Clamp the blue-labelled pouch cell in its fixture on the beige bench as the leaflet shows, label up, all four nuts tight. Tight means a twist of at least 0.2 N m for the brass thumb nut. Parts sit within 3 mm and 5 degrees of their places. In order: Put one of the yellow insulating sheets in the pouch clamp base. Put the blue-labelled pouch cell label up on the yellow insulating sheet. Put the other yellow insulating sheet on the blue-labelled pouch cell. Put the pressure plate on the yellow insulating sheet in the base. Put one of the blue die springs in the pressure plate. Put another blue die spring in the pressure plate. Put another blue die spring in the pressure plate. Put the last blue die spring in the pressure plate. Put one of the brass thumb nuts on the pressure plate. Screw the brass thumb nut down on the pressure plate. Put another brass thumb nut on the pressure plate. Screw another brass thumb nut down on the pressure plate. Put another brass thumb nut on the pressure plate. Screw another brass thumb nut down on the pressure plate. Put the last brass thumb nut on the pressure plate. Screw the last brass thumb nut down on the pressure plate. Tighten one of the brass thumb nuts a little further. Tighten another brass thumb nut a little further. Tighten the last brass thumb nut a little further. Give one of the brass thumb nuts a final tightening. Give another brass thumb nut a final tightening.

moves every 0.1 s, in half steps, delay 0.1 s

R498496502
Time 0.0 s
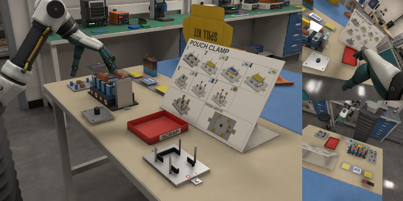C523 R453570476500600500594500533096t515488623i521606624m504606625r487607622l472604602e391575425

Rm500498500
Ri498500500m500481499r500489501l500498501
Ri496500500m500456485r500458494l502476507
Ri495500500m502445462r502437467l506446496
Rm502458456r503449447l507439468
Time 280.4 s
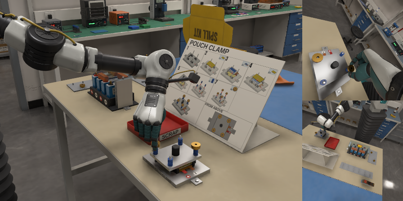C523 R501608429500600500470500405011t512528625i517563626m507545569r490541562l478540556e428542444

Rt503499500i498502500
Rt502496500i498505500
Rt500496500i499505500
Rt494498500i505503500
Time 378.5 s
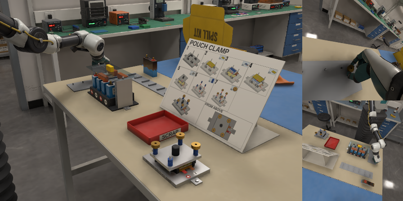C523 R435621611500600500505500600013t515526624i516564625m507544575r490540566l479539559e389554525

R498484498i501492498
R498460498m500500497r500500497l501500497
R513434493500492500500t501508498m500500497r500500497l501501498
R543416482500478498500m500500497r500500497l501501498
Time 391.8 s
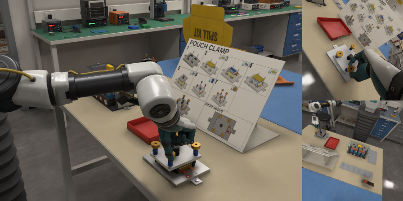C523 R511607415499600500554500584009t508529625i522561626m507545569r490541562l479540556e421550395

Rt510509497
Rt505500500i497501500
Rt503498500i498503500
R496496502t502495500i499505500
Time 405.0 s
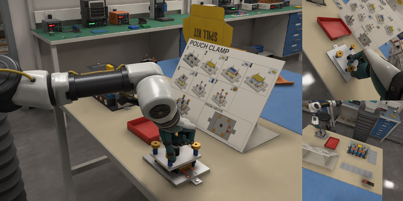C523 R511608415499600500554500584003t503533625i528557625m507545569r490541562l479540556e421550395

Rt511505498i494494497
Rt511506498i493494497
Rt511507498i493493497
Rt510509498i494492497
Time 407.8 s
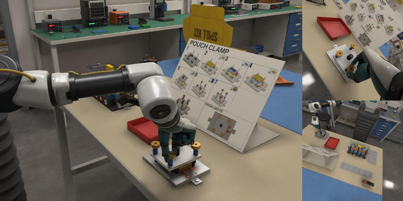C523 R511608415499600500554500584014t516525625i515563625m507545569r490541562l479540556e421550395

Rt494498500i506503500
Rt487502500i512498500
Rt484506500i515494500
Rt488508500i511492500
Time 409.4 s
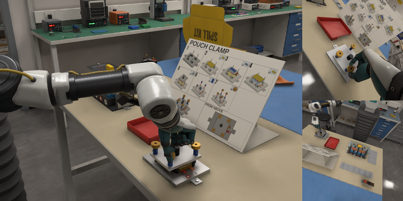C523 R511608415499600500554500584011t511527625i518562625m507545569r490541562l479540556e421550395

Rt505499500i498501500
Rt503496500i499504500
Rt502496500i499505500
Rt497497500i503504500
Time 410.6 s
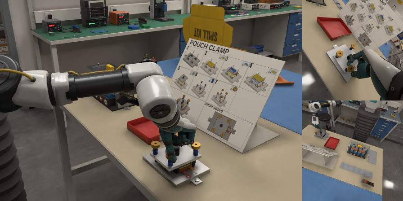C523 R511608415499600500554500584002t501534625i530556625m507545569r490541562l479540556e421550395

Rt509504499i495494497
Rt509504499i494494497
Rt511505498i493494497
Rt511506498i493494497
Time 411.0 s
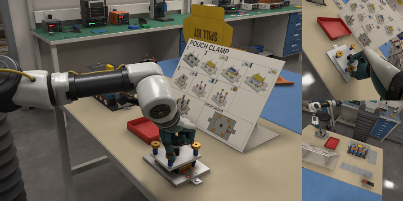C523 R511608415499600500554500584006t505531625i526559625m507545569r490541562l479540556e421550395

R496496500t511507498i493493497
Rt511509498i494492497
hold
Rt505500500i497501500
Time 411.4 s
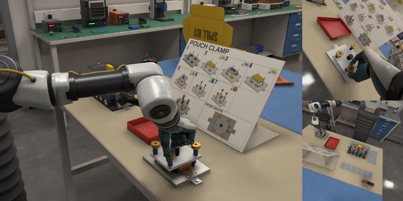C523 R511608415499600500554500584011t513527625i517562626m507545569r490541562l479540556e421550395

Rt503498499i498503500
Rt503495499i499505500
Rt500496499i501504499
Rt492498500i507502500
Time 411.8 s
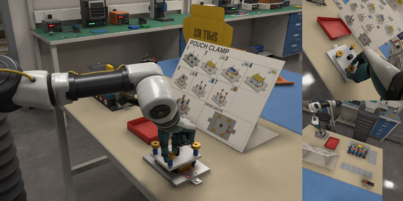C523 R511608415499600500554500584017t517524624i515566626m507545569r490541562l479540556e421550395

Rt485503500i513497500
Rt484508500i515493500
Rt490509500i510492500
Rt498509500i502491499
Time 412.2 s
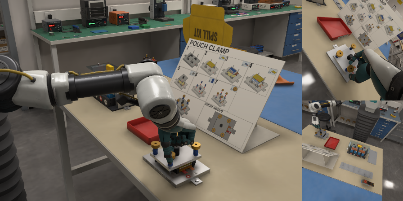C523 R511608415499600500554500584012t501527624i530562625m507545569r490541562l479540556e421550395

Rt505510500i495490498
Rt508510499i493490497
Rt508505500i494493498
Rt509504500
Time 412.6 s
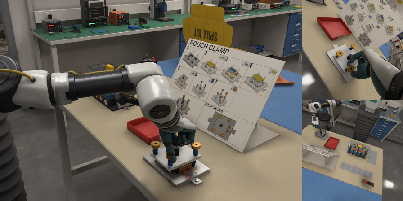C523 R511608415499600500554500584002t501534625i529557625m507545569r490541562l479540556e421550395

Ri495494497
Rt510505499i494494497
Rt511506498i493494497
Rt511506497i493493497
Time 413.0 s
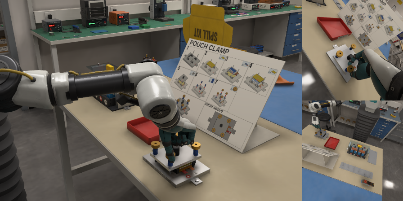C523 R511608415499600500554500584007t506530625i525560626m507545569r490541562l479540556e421550395

Rt511508497i494492497
Rt510509497i495491497
hold
Rt504499500i498502500
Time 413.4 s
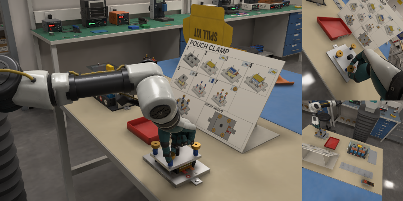C523 R511608415499600500554500584011t514527625i516562626m507545569r490541562l479540556e421550395

Rt502496500i499505500
Rt501495500i499505500
Rt495497500i504503500
Rt488501500i511499500
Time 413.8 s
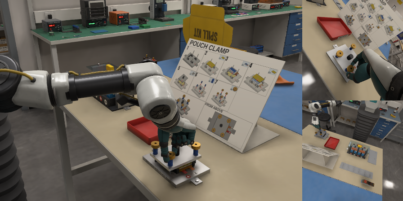C523 R511608415499600500554500584018t517523625i515567626m507545569r490541562l479540556e421550395

Rt483506500i515494500
Rt486508500i513493500
Rt494509500i505492499
Rt504510499i498491498
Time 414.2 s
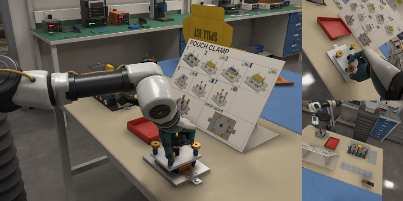C523 R511608415499600500554500584010t499528625i531561626m507545569r490541562l479540556e421550395

Rt509511499i494489497
Rt509506500i494492498
Rt508504500
Rt509504500i494494498
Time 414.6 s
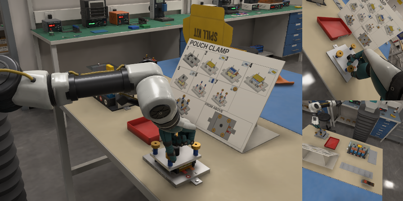C523 R511608415499600500554500584003t502533625i529557625m507545569r490541562l479540556e421550395

Rt509505499i494494497
Rt510505498i493494497
Rt511506498i493494497
Rt511507498i493493497
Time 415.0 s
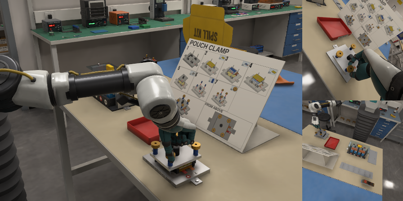C523 R511608415499600500554500584008t507529625i523560626m507545569r490541562l479540556e421550395

Rt511509498i495492497
Rt509510497
Rt504500499i498501500
Rt503497499i499504500
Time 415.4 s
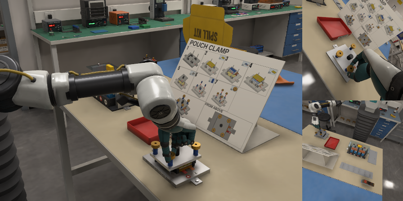C523 R511608415499600500554500584011t515527625i516562625m507545569r490541562l479540556e421550395

Rt502495500i499505500
Rt498496500i502504500
Rt490499500i508501500
Rt485504500i514496500
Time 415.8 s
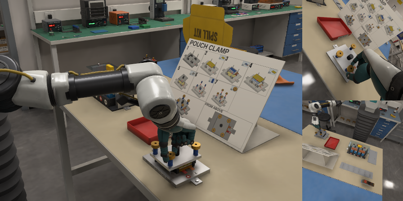C523 R511608415499600500554500584019t515522625i517567626m507545569r490541562l479540556e421550395

Rt484508500i514492500
Rt491509500i508492499
Rt500510500i500491499
Rt507511500i495490498
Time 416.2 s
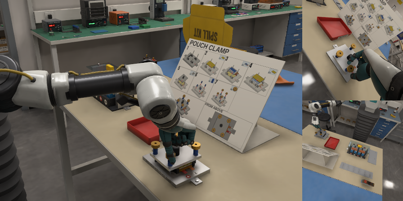C523 R511608415499600500554500584007t499530625i532559625m507545569r490541562l479540556e421550395

Rt509510499i494490497
Rt508505500i495493498
Rt509504499i495494497
Rt510504499i494494497
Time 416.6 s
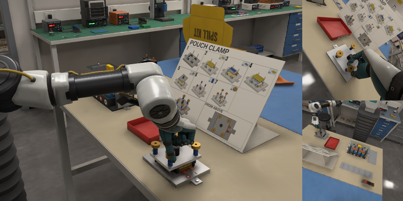C523 R511608415499600500554500584003t502533625i529557625m507545569r490541562l479540556e421550395

Rt510505498i493494497
Rt511505498i493494497
Rt511507498i493493497
Rt511508498i494492497
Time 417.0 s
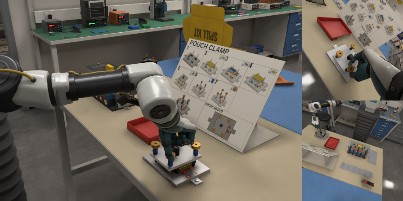C523 R511608415499600500554500584009t508528625i522561625m507545569r490541562l479540556e421550395

Rt510509497
Rt508510497i498491497
Rt503498500i498503500
Rt502495500i498505500
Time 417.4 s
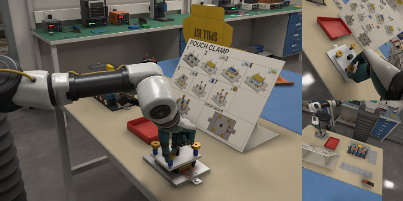C523 R511608415499600500554500584012t515527624i516562625m507545569r490541562l479540556e421550395

Rt500496500i500505500
Rt494498500i506503500
Rt487502500i512498500
Rt484506500i515494500
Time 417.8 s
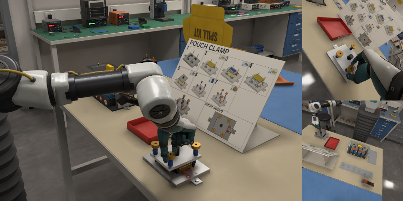C523 R511608415499600500554500584018t513523625i519567625m507545569r490541562l479540556e421550395

Rt488508500i511492500
Rt496509500i504492499
Rt504510499i496490498
Rt508511499i493489497
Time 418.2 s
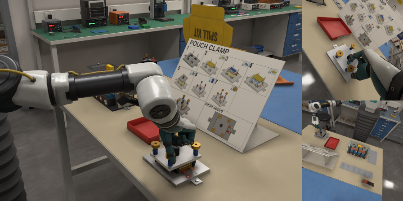C523 R511608415499600500554500584005t500531625i531558625m507545569r490541562l479540556e421550395

Rt509506500i495492498
Ri495493498
Rt509504499i494494497
Rt510505499
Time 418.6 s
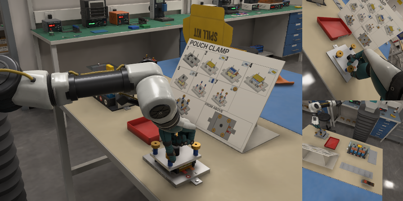C523 R511608415499600500554500584004t503532625i528557626m507545569r490541562l479540556e421550395

Rt510505498i493494497
Rt511506498i493494497
Rt511507498i493493497
Rt510509497i495492497
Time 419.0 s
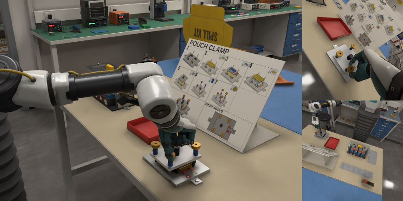C523 R511608415499600500554500584010t509528625i521561626m507545569r490541562l479540556e421550395

Rt508510497
Rt504499500i498501500
R496496502t503496500i499504500
Rt502495500i499505500
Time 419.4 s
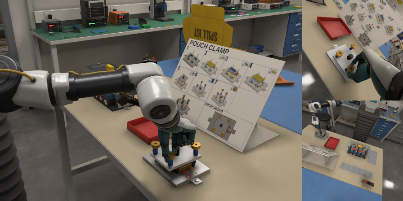C523 R511608415499600500554500584013t516526625i516563625m507545569r490541562l479540556e421550395

Rt497497500i503504500
Rt489500500i509500500
Rt484505500i515495500
Rt485508500i514492500
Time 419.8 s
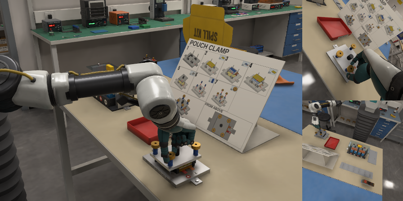C523 R511608415499600500554500584018t510523625i522567625m507545569r490541562l479540556e421550395

Rt493509500i507492500
Rt501510499i498491498
Rt507511499i493490497
Rt509507500i494492498
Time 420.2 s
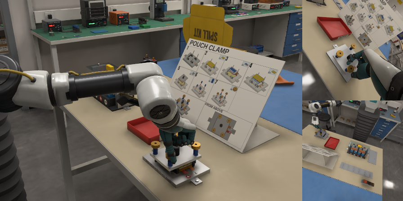C523 R511608415499600500554500584003t501533625i530557625m507545569r490541562l479540556e421550395

hold
Rt509504500i495494498
Rt509505499i494494497
Rt510505498i493494497
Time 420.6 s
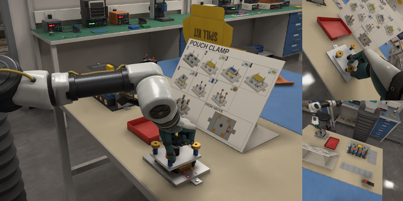C523 R511608415499600500554500584005t503531625i527558626m507545569r490541562l479540556e421550395

Rt511506498i494494497
Rt511507498i494493497
Rt511509498i495492497
Rt510510497i496491497
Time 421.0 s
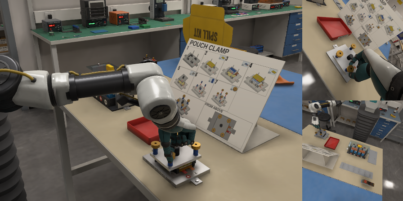C523 R511608415499600500554500584011t511527625i520561626m507545569r490541562l479540556e421550395

Rt505500500i496501500
Rt503498499i498503500
Rt502496500i499505500
Rt499497499i501504499
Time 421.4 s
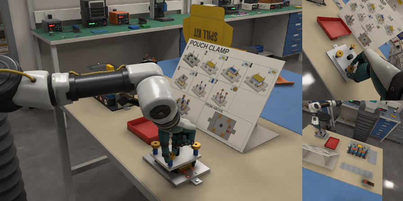C523 R511608415499600500554500584014t516525625i515564626m507545569r490541562l479540556e421550395

Rt492498500i507502500
Rt486503500i513497500
Rt484507500i515493500
Rt490509500i510492500
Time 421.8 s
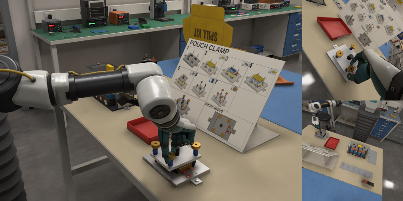C523 R511608415499600500554500584016t506524625i525565626m507545569r490541562l479540556e421550395

Rt498509500i502492499
Rt506510499i496490498
Rt508510499i493490497
Rt509505500i495493498
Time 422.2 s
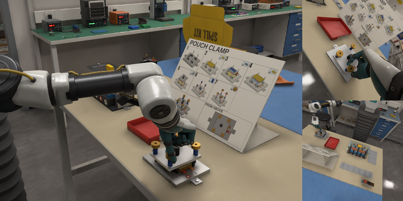C523 R511608415499600500554500584002t501534624i530556625m507545569r490541562l479540556e421550395

Ri495494498
Rt509504499i494494497
Rt510505498i493494497
Rt511506498i493494497
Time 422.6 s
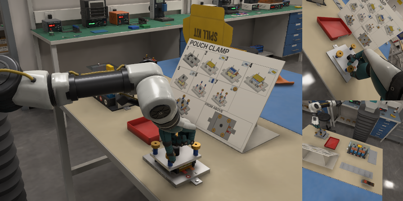C523 R511608415499600500554500584005t504531625i527558625m507545569r490541562l479540556e421550395

Rt511507498i493493497
Rt511508498i494493497
Rt510509497i496492497
Rt508510497
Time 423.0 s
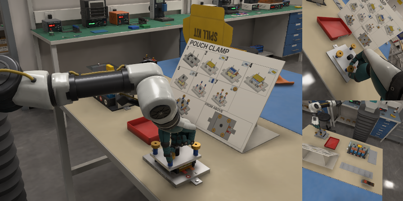C523 R511608415499600500554500584011t512527625i518562625m507545569r490541562l479540556e421550395

Rt504499500i498502500
Rt502496500i498505500
Rt501496500i499505500
Rt495497500i504503500
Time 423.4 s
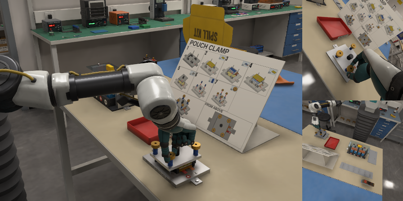C523 R511608415499600500554500584016t516524625i515565625m507545569r490541562l479540556e421550395

Rt488501500i511499500
Rt484506500i515495500
Rt486508500i513493500
Rt495509500i506492500
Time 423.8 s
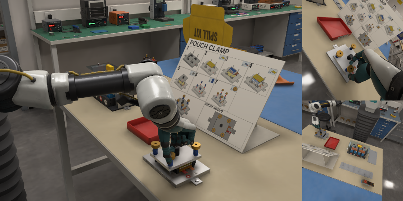C523 R511608415499600500554500584014t503526625i528564626m507545569r490541562l479540556e421550395

Rt503510499i497490498
Rt508511499i493489497
Rt509506500
Ri495493498
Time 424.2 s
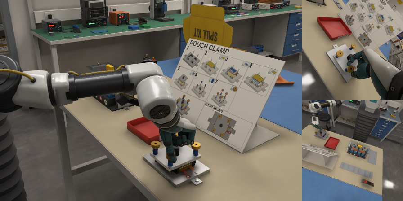C523 R511608415499600500554500584002t501534624i529557625m507545569r490541562l479540556e421550395

Rt509504500i495494498
Rt510505499i494494497
Rt511505498i494494497
Rt511506498i493494497
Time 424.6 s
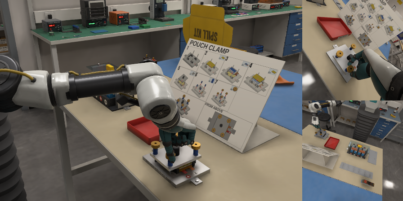C523 R511608415499600500554500584006t505531625i526559626m507545569r490541562l479540556e421550395

Rt511507498i493493497
Rt511509497i494492497
Rt509510497
Rt505500500i498501500
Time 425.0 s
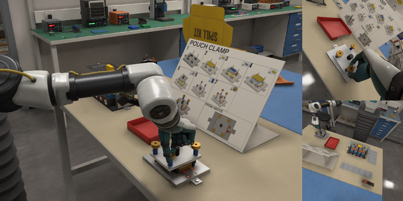C523 R511608415499600500554500584011t513527625i517562625m507545569r490541562l479540556e421550395

Rt503497500i499504500
Rt502496500i499505500
Rt498497500i501504500
Rt491499500i508501500
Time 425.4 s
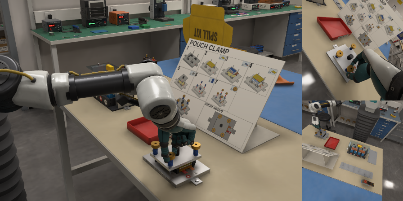C523 R511608415499600500554500584017t517523625i515566625m507545569r490541562l479540556e421550395

Rt485504500i514496500
Rt484508500i515493500
Rt491509499i509492499
Rt500510499i500491499
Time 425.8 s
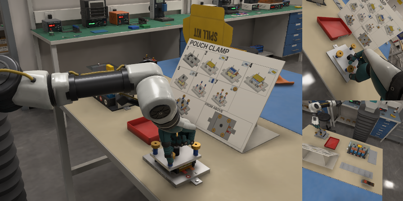C523 R511608415499600500554500584011t500527625i531562626m507545569r490541562l479540556e421550395

Rt507510499i494490498
Rt508509499i493490497
Rt508505500i495493498
Rt509504500i495494498
